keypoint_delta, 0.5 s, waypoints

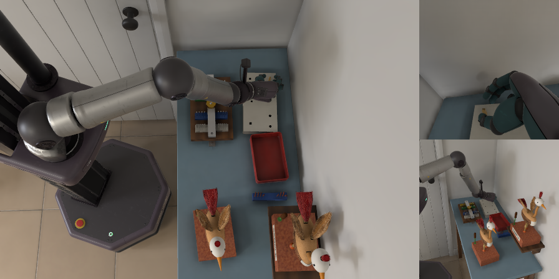R 210 1302 655, 21 68 70, 96 1 -29, 26, tips 15 26 124, 24 67 125, 6 67 125, -10 40 66, -21 39 59. Base. Camera 2178, 0 95 31, 100 0 0

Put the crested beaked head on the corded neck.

R504525510504499499496499502t500500500i500499500m500499500r500500500l499500500
